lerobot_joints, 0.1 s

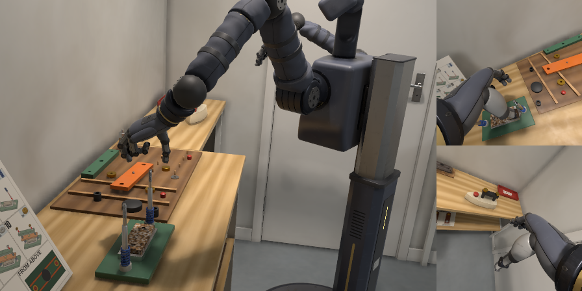R joints 90 65 -61 107 -106 89 -142, 538 -324 279, 0 0 -100, 100 1 0, 96, tips 15 -12 123, 21 106 124, 4 106 125, -13 107 122, -28 104 102. L joints 0 145 -88 97 53 48 95, 206 679 207, 16 -21 -96, -82 -58 -1, 71, tips 15 -3 125, 24 -89 125, 6 -90 125, -10 -40 66, -22 -39 58. Torso joints 672. Base. Camera -587 1397 621, 59 -74 -33, -77 -64 6
{"right_j1.pos": 89.6, "right_j2.pos": 65.4, "right_j3.pos": -61.4, "right_j4.pos": 107.4, "right_j5.pos": -105.5, "right_j6.pos": 88.5, "right_j7.pos": -142.0, "right_grip.pos": 100, "right_thumb_x.pos": 14.9, "right_thumb_y.pos": -12.0, "right_thumb_z.pos": 123.1, "right_index_x.pos": 21.1, "right_index_y.pos": 105.6, "right_index_z.pos": 124.2, "right_middle_x.pos": 3.9, "right_middle_y.pos": 106.3, "right_middle_z.pos": 125.3, "right_ring_x.pos": -12.5, "right_ring_y.pos": 106.7, "right_ring_z.pos": 121.6, "right_little_x.pos": -28.2, "right_little_y.pos": 104.4, "right_little_z.pos": 102.2, "left_j1.pos": 0.4, "left_j2.pos": 145.3, "left_j3.pos": -88.0, "left_j4.pos": 97.5, "left_j5.pos": 53.0, "left_j6.pos": 48.1, "left_j7.pos": 95.2, "left_grip.pos": 74, "left_thumb_x.pos": 14.9, "left_thumb_y.pos": -3.3, "left_thumb_z.pos": 124.6, "left_index_x.pos": 23.6, "left_index_y.pos": -89.4, "left_index_z.pos": 125.1, "left_middle_x.pos": 5.9, "left_middle_y.pos": -89.5, "left_middle_z.pos": 125.3, "left_ring_x.pos": -10.0, "left_ring_y.pos": -40.3, "left_ring_z.pos": 65.6, "left_little_x.pos": -21.8, "left_little_y.pos": -39.3, "left_little_z.pos": 58.0, "t1.pos": 672.4, "forward.pos": 0.0, "left.pos": 0.0, "turn_left.pos": 0.0}

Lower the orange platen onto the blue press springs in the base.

{"right_j1.pos": 89.6, "right_j2.pos": 65.3, "right_j3.pos": -61.4, "right_j4.pos": 107.3, "right_j5.pos": -105.6, "right_j6.pos": 88.5, "right_j7.pos": -142.0, "right_grip.pos": 100, "right_thumb_x.pos": 14.9, "right_thumb_y.pos": -12.0, "right_thumb_z.pos": 123.1, "right_index_x.pos": 21.1, "right_index_y.pos": 105.6, "right_index_z.pos": 124.2, "right_middle_x.pos": 3.9, "right_middle_y.pos": 106.3, "right_middle_z.pos": 125.3, "right_ring_x.pos": -12.6, "right_ring_y.pos": 106.7, "right_ring_z.pos": 121.6, "right_little_x.pos": -28.2, "right_little_y.pos": 104.3, "right_little_z.pos": 102.2, "left_j1.pos": -4.5, "left_j2.pos": 144.7, "left_j3.pos": -80.7, "left_j4.pos": 95.4, "left_j5.pos": 53.8, "left_j6.pos": 44.4, "left_j7.pos": 98.5, "left_grip.pos": 74, "left_thumb_x.pos": 15.0, "left_thumb_y.pos": -3.4, "left_thumb_z.pos": 124.7, "left_index_x.pos": 23.6, "left_index_y.pos": -89.6, "left_index_z.pos": 125.1, "left_middle_x.pos": 5.9, "left_middle_y.pos": -89.5, "left_middle_z.pos": 125.3, "left_ring_x.pos": -10.0, "left_ring_y.pos": -40.3, "left_ring_z.pos": 65.9, "left_little_x.pos": -21.3, "left_little_y.pos": -39.3, "left_little_z.pos": 59.1, "t1.pos": 672.4, "forward.pos": 0.0, "left.pos": 0.0, "turn_left.pos": 0.0}
